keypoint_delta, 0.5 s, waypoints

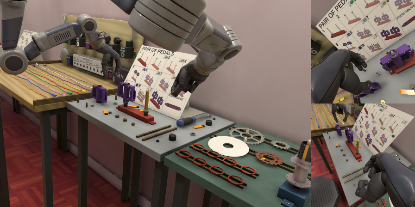R 70 211 775, -47 88 2, 4 0 100, 11, tips 18 29 106, 18 65 108, 7 43 74, -10 40 66, -21 39 60. L -180 238 1136, 0 100 1, -69 1 -72, 36, tips 15 -21 125, 24 -72 125, 6 -72 126, -10 -40 63, -21 -39 58. Base. Camera 390, 3 30 95, 100 -9 0

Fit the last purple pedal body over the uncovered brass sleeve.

R501500500500501495500501504t500500500i499501500m500500499r500500500l500500500 L445528538496499496504499502t500500500i500500500m500500500r500500502l500500500 B500500500
